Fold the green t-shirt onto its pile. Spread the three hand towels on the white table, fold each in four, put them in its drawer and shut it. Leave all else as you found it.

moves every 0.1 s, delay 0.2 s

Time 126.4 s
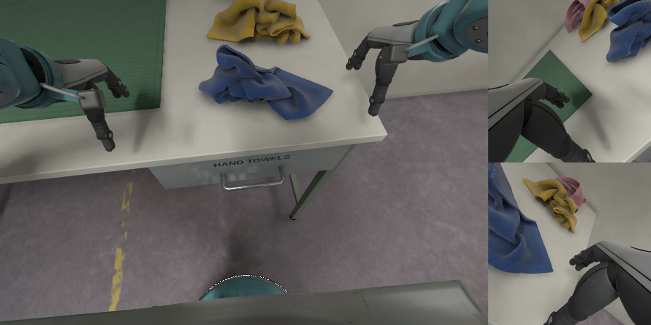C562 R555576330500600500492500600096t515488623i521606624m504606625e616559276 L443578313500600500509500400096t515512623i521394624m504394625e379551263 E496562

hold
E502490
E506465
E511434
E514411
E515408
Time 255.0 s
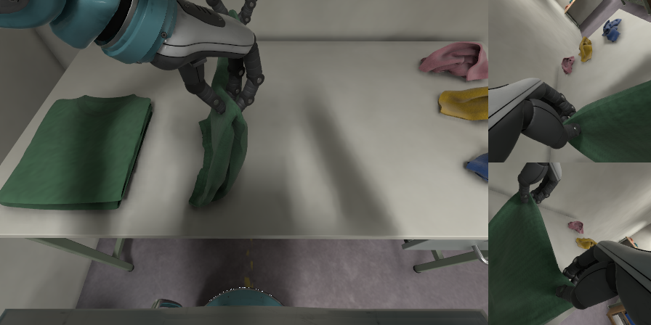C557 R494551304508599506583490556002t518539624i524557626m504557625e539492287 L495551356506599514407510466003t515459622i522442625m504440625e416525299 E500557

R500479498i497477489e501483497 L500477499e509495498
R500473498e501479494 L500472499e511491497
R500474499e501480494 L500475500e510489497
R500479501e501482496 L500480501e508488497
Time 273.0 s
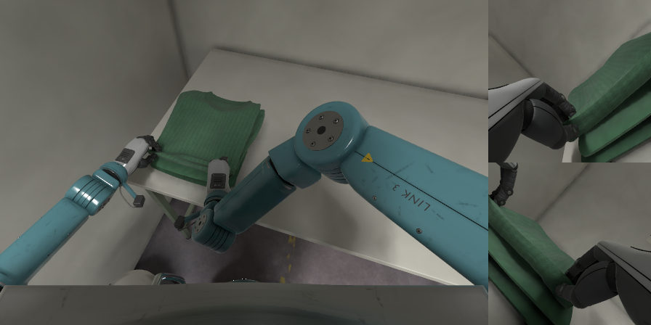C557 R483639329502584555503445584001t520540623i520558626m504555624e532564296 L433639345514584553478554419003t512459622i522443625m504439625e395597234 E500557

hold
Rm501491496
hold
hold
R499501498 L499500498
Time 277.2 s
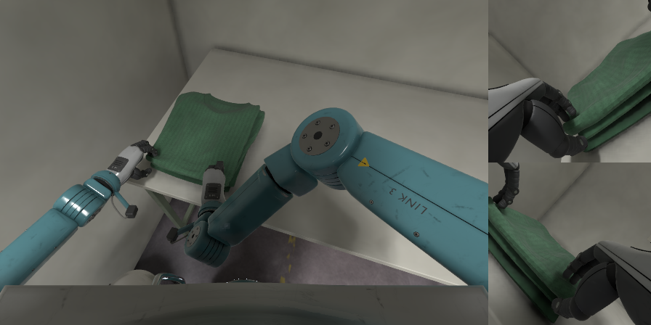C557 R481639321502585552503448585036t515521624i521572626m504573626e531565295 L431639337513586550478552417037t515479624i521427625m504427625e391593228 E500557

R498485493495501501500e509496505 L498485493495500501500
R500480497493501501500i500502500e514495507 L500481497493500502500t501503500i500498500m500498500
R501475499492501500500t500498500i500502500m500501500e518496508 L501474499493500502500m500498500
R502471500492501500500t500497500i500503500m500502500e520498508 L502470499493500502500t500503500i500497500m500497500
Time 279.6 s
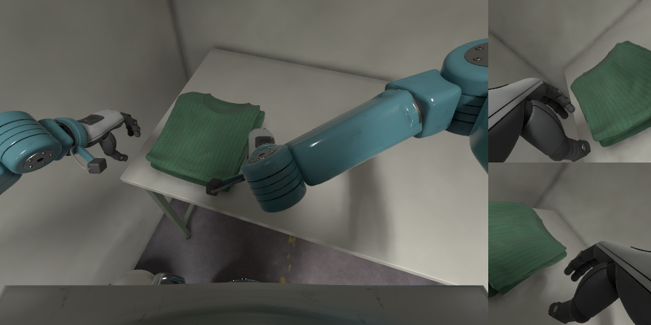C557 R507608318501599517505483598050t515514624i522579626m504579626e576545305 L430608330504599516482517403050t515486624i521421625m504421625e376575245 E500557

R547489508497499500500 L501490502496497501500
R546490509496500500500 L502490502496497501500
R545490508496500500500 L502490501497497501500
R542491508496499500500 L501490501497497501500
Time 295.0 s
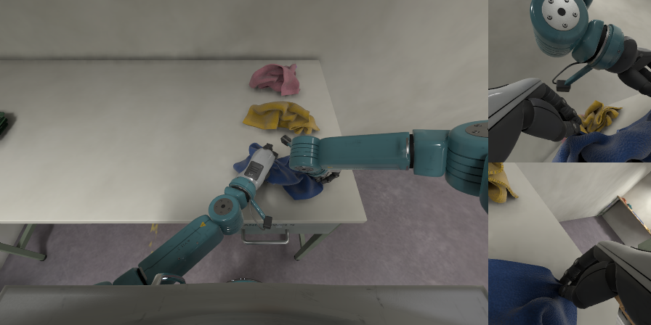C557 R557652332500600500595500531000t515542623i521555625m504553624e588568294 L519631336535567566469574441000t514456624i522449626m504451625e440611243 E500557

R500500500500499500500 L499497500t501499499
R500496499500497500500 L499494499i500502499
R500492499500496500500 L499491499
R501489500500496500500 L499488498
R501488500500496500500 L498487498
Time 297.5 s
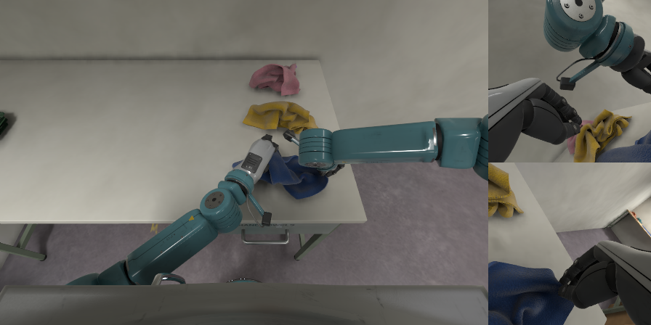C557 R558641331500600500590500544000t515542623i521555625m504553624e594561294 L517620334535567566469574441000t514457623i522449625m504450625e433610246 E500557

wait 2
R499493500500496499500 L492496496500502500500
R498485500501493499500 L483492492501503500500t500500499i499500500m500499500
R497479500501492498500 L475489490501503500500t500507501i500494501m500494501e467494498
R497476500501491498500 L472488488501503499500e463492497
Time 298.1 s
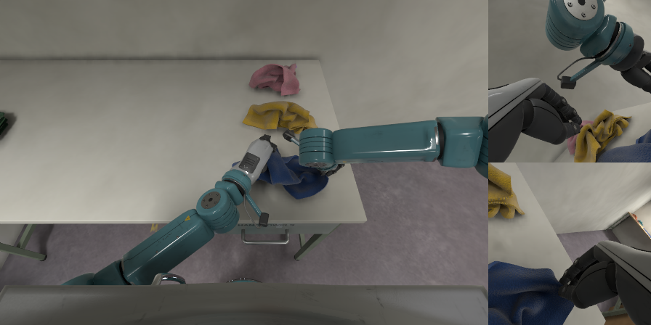C557 R557640331501600500588499547000t515542623i521555625m504553624e594560294 L515619333536567565468574441000t514457623i522449625m504450625e431610246 E500557

R497474501501491498500 L469487487501503499500t500511501i501489501m500490501
R497472501501492498500 L468487486501503499500t500504500i500496500m500496500
R496470501501492498500 L467486487501503500500t500507500i499493500m500493500
R496469501502491498500 L468486487501503500500t501502500i499499499m500498500
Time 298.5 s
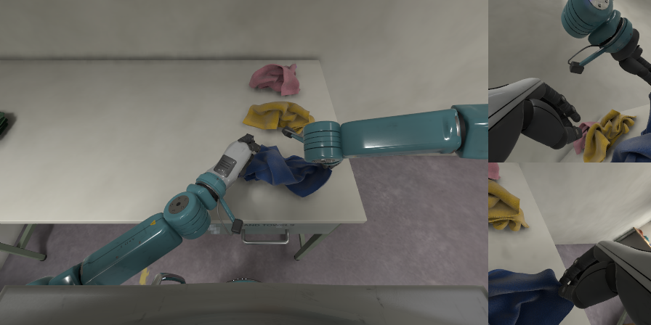C557 R556629331503600503582496558000t515542623i521555625m504553624e597555294 L503614328539566565466576444010t514466624i523440626m504442625e416607244 E500557

R495469501501491498500 L470488489501503500500t501507500i499494499m500493500
R495469500501491498500 L472490490500503499500t501502501i500498500m500497500
R494469500502491498500 L475492492501503499500t500507500i500493500m501493500
R492470501503489498500 L479494493501504499500t500502500i500498500m501497500
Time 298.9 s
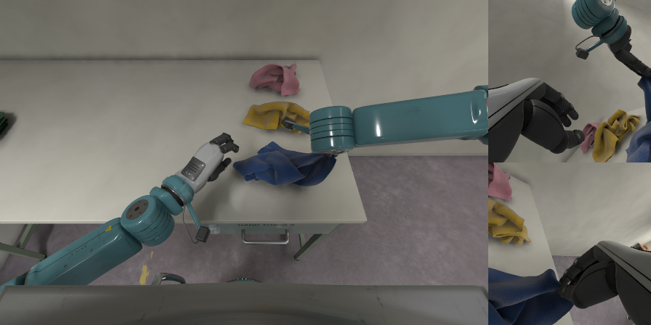C557 R554616332506600505573492568000t515542623i521554625m504552624e599548295 L490608323542565563464576447020t515471624i521436625m504436625e401600240 E500557

R490469501504488498500 L481495495501504499500t500506500i500494500m500493500
R488467501505487497500 L481495495502504499500t500502500i500499500m500498500
R485466501505487497500 L481495495502503499500t500505500i500495500m500495500
R483465502505487498500e496477502 L482496495501503499500t501502500i500498500m500499500
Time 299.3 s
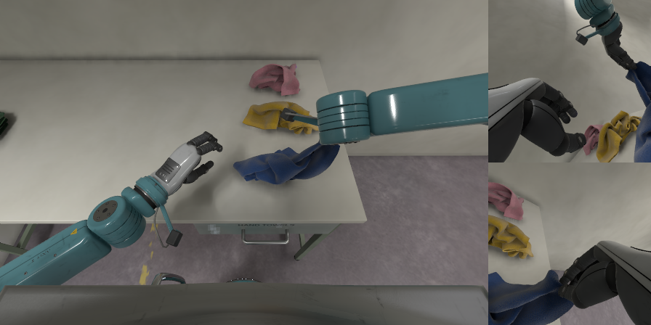C557 R551605332507599510563487577000t515542623i521554625m504552624e601540295 L482606320546563562462577449029t515475624i522431626m504431625e392594235 E500557

R482465502505487498500 L483496496501504499500t501505500i500495500m500496500
R481465502505487497500 L484497497502504499500t500502500i500498500m500498500
R480465502505488497500 L485497497502503498500t500504500i500496500m500496500
R480466503505488498500 L486497497501503498500t500502500i500499500m500498500
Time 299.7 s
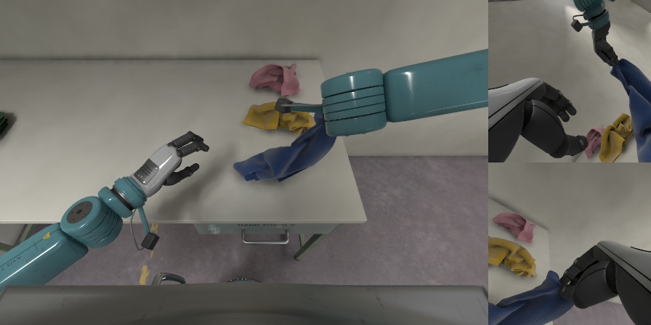C557 R544588333508598521544478587000t515542623i521554625m504552624e600531295 L473603318551561560460579454038t515480624i522426626m504427625e387590229 E500557

R480467503505487498500 L488498498501504499500t500504500i500497500m500496500
R481469503505487497500 L489499499501504499500t500502500m500498500
R483470502505487498500 L491499499501503499500t500504500i499497500m500497500
R484472502505488499500 L492500500502503499500t500502500
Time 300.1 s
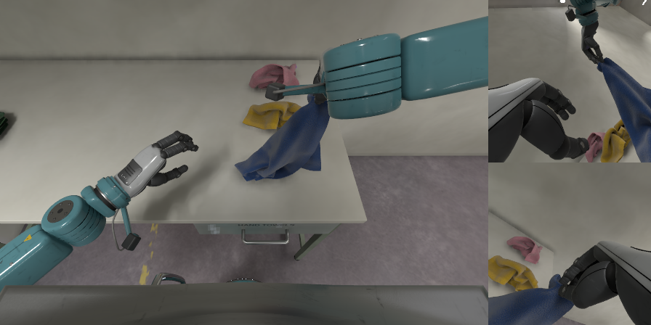C557 R535573335507595529527470592000t515542623i521554625m504552624e597523296 L468602316556559559460581457045t515483624i522423626m504423626e386589223 E500557

R484472502505488500500 L494500500t500502500i500498500m500498500e505504494
R483473502506488500500 L494500500501502499500t500502500i500498500
R483473502506489500500 L494500500
R483473503506489501500 L495500500500502499500m500499500
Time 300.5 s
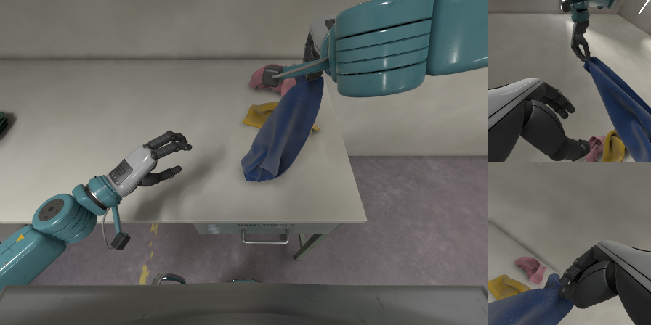C557 R528561336503593537509463592000t515542623i521554625m504552624e597517295 L465602316559557558459582461050t515485624i521421626m504420626e387589221 E500557

R483473503506489501500 L496500501501502499500
R484474503506489501500 L496500501501502499500t500501500i500499500m500499500
R485476502505489501500 L496501500
R486477502505489500500 L496500500501502499500m500499500
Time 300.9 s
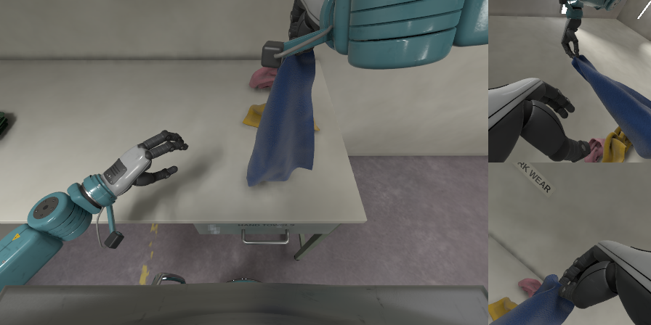C557 R520550337496589545495455589000t515542623i521554625m504552624e597512293 L463602316561555557459583463052t515487624i521420626m504420626e388590220 E500557

R487480502506489500500 L497500500501502499500
R488483502506488501500 L497500500501502499500t500501500i500499500
R491486502506488501500
R494489501506490501500 L499500500501502500500
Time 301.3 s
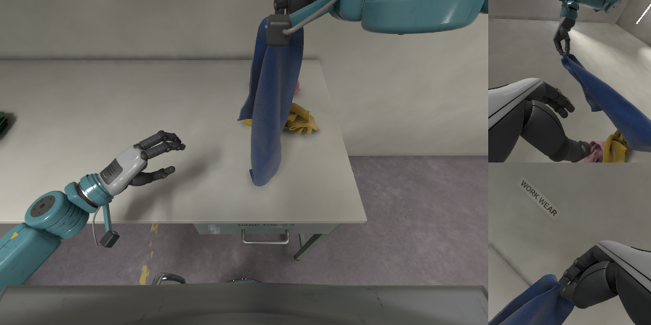C557 R515541338489586550483449584000t515542623i521554625m504552623e598510291 L461602316563554556460584464054t515487624i521419626m504419626e389591219 E500557

R496494500503494501500 L499500500
hold
R500500500500499500500
hold
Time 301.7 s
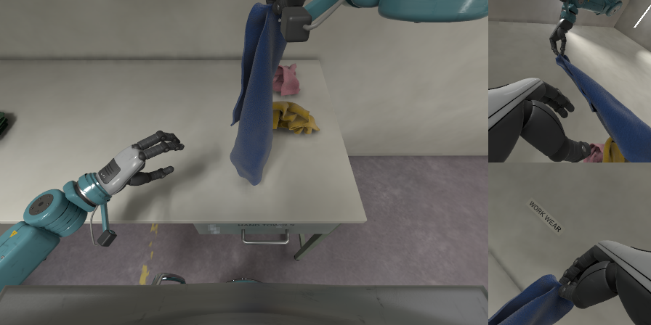C557 R511536339481582554472443577000t515542623i521554625m504552623e601511290 L461602316565553555459585466055t515488624i521418626m504419626e389591219 E500557

hold
hold
hold
hold
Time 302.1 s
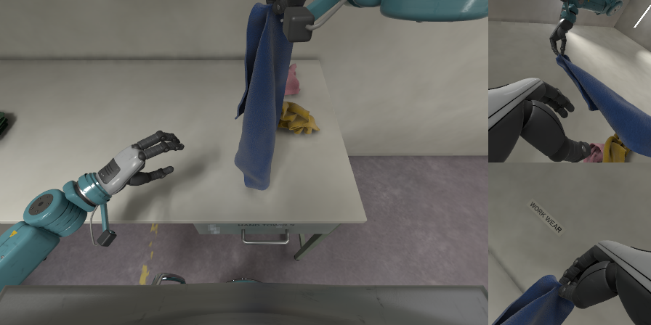C557 R511536339480582554472443577000t515542623i521554625m504552623e602511289 L461602316565553555459585466055t515488624i521418626m504419626e389591219 E500557

hold
hold
hold
hold
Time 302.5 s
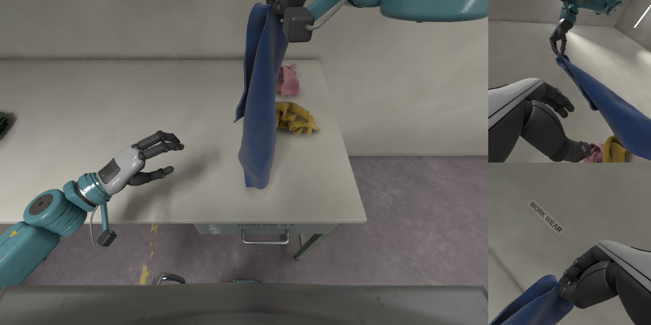C557 R511537339480582554472443577000t515542623i521554625m504552623e602511289 L461602316565553555459585466055t515488624i521418626m504419626e389591219 E500557

hold
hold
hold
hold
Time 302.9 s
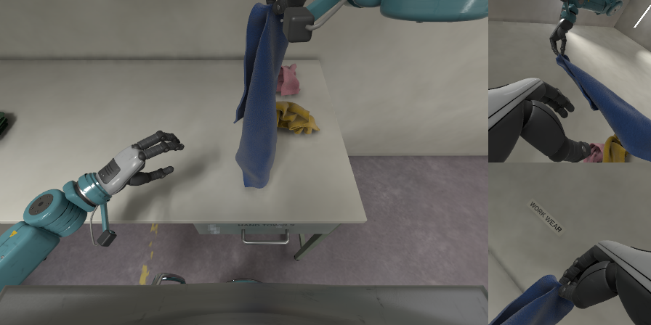C557 R511537339480582554472443577000t515542623i521554625m504552623e602511289 L461602316565553555459585466055t515488624i521418626m504419626e389591219 E500557

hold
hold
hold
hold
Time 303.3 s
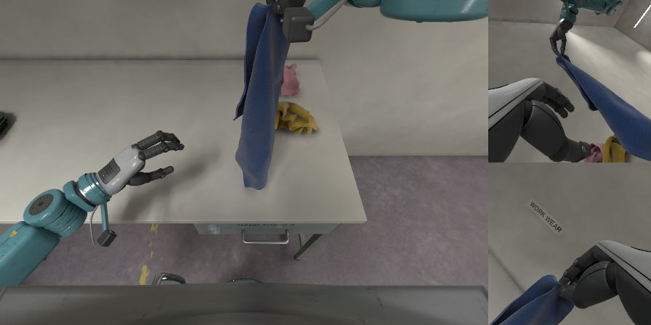C557 R511537339480582554472443577000t515542623i521554625m504552623e602511289 L461602316565553555459585466055t515488624i521418626m504419626e389591219 E500557

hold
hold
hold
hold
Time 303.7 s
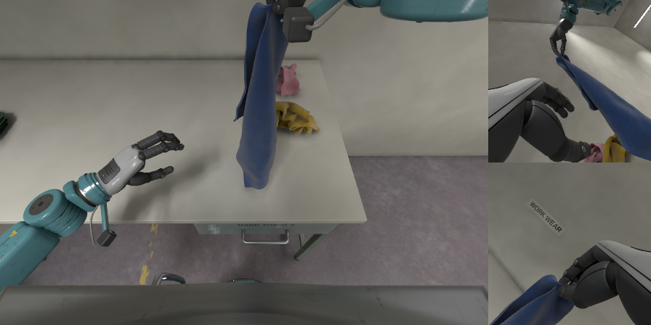C557 R511537339480582554472443577000t515542623i521554625m504552623e602511289 L461602316565553555459585466055t515488624i521418626m504419626e389591219 E500557

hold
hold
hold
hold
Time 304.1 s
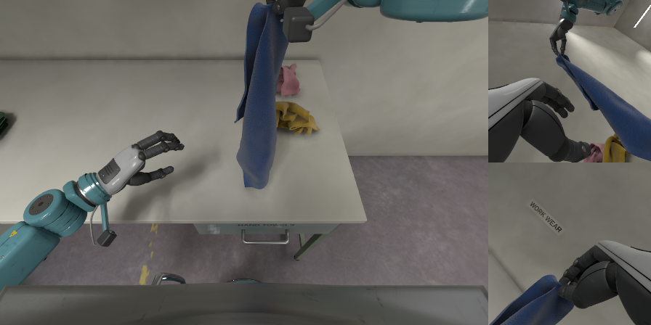C557 R511537339480582554472443577000t515542623i521554625m504552623e602511289 L461602316565553555459585466055t515488624i521418626m504419626e389591219 E500557

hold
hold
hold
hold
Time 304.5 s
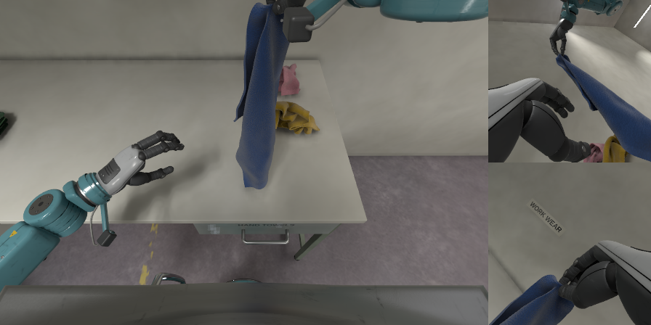C557 R511537339480582554472443577000t515542623i521554625m504552623e602511289 L461602316565553555459585466055t515488624i521418626m504419626e389591219 E500557

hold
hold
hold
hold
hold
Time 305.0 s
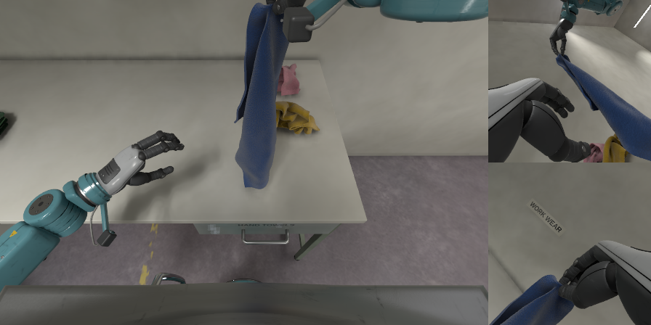C557 R511537339480582554472443577000t515542623i521554625m504552623e602511289 L461602316565553555459585466055t515488624i521418626m504419626e389591219 E500557

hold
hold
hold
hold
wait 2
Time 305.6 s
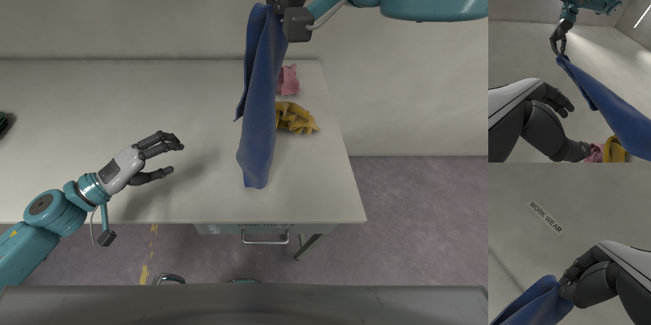C557 R511537339480582554472443577000t515542623i521554625m504552623e602511289 L461602316565553555459585466055t515488624i521418626m504419626e389591219 E500557

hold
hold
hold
L502500501497498496500
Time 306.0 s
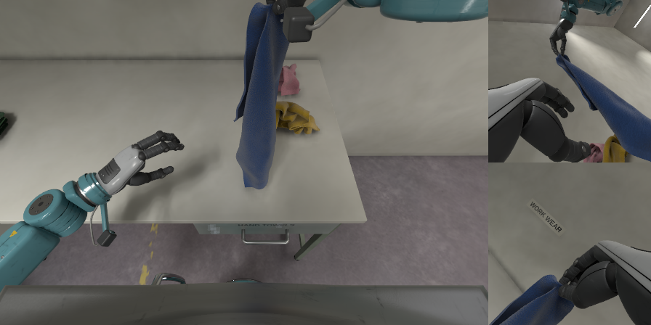C557 R511537339480582554472443577000t515542623i521554625m504552623e602511289 L461602316565553555459585466055t515488624i521418626m504419626e389591219 E500557

L503499502494495492500t500499500m500501500
L504498503492494490500i500501500
L505497503492494491500i500500499
L505497504493494491500t501495500i500503500m500502500
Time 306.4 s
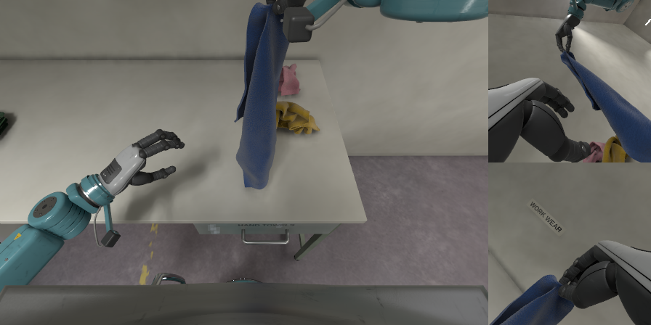C557 R511537339480582554472443577000t515542623i521554625m504552623e602511289 L461601317566551555467585460054t515488624i521418626m504419626e390592219 E500557

L506497504493495491500t500498500i500502500m500501500
L506498504493495491500t500496500i500503500m500502500
L506497504493494491500t500500501i500501500m500501500
L507496504493494491500t500501500
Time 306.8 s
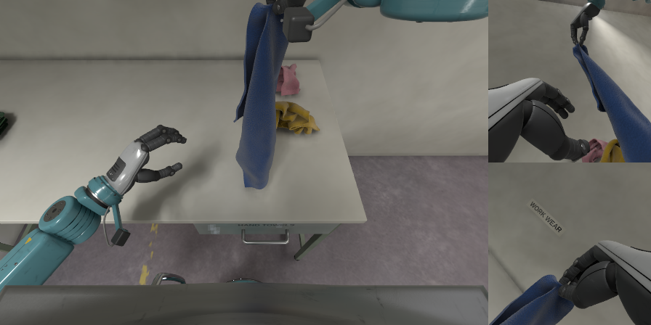C557 R511537339480582554472443577000t515542623i521554625m504552623e602511289 L464600318569548554482584448050t515485624i521421625m504420626e393594218 E500557

L508496505493494491500t500501500
L507496506493494491500
L508496505493495490500t500499500m500501500
L508496505493495491500i500501500
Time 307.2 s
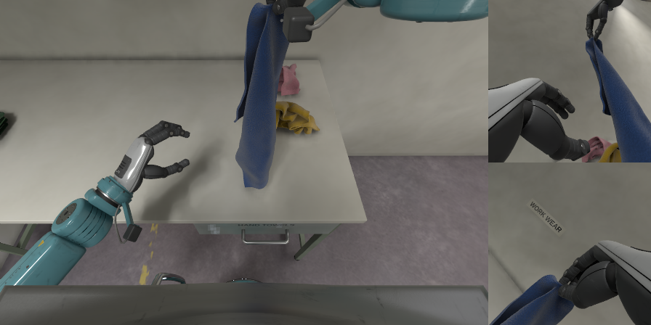C557 R511537339480582554472443577000t515542623i521554625m504552623e602511289 L467599321570545556498579439049t515485624i521421625m504421626e397597217 E500557

L508497505493494491500
L508496505493494491500t500495500i500503500m500502500
L509496505493494491500t500498500i500502500
L509496505493495491500t500496500i500503500
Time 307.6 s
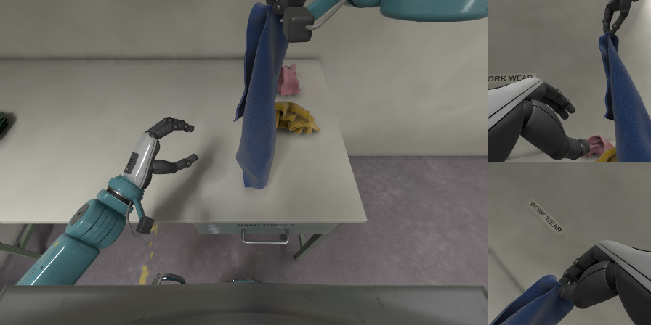C557 R511537339480582554472443577000t515542623i521554625m504552623e602511289 L470597323571541557514571431047t515484625i521422625m504422626e402600218 E500557

L508496506492495491500t500499500i500501500
L508496506492494491500t500501500
L508496505493494491500t500501500m500501500
L509496505493494491500
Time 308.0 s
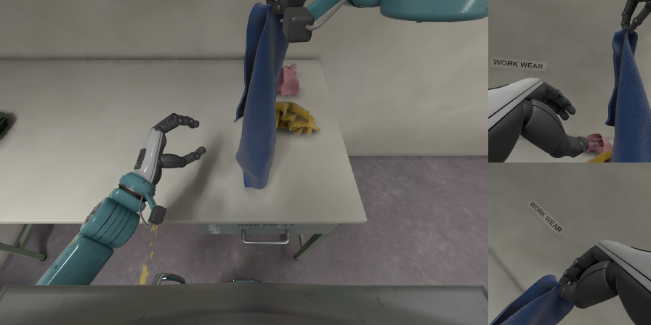C557 R511537339480582554472443577000t515542623i521554625m504552623e602511289 L474595325572538558528561426042t515481625i521425625m504424625e407603219 E500557

L508496505493495491500t500499500i500501500e518507503
L508496505493495491500m500501500e518506503
L507496505493494491500e520506502
R500500500 L507496504493494491500t500499500i500501500m500501500
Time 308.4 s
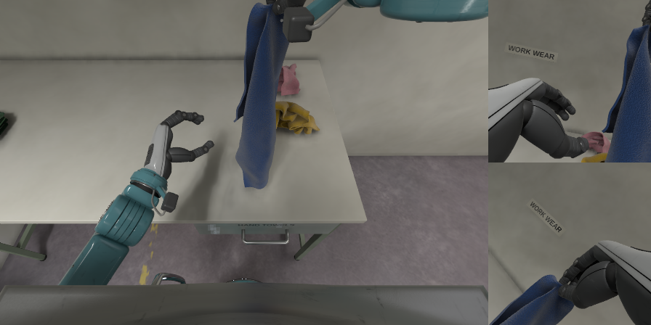C557 R511537339480582554472443577000t515542623i521554625m504552623e602511289 L477593328572534560542548423042t515481625i521425625m504425625e416607220 E500557

L507497504493494491500
L507497504493494491500t500495499i500503499m500502499
L507497504493495491500t500499500i500501500m500501500e519504504
L506498503493495491500t500496500i500503500m500502500e512503507
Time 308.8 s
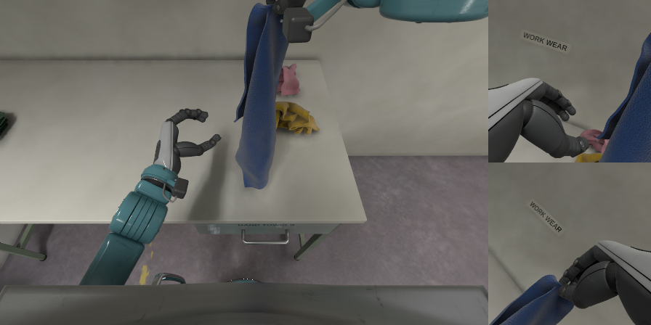C557 R511537339480582554472443577000t515542623i521554625m504552623e602511290 L480592329571531563553535423040t515481625i521426625m504426625e425609220 E500557

L505498503492494491500t500500501i500500501e510502508
L504498503492494491500t500497500i500502500e509502508
L505498502493495491500t500500499i500501500e508502509
L504499502493495491500t500500499i500501500m500501500e507502509
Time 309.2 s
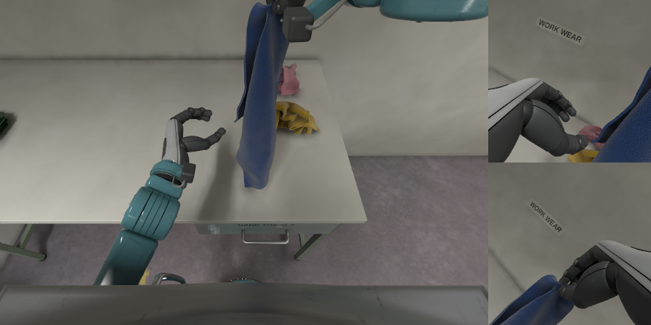C557 R511537339480582554472443577000t515542623i521554625m504552623e602511289 L483591331570528566564517425035t515478625i521428626m504428625e431611222 E500557

L503498502493495491500t500501500e506501509
L502499501496496494500i500499500
hold
R500500500
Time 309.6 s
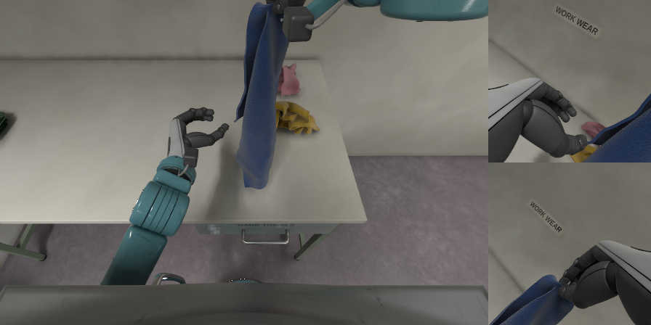C557 R511536339480582554472443577000t515542623i521554625m504552623e602511289 L484590332569526568570502428033t515477624i521429626m504429625e434611226 E500557

hold
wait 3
L503498502e497500508
L507496505e497500514
L510495507e501500516
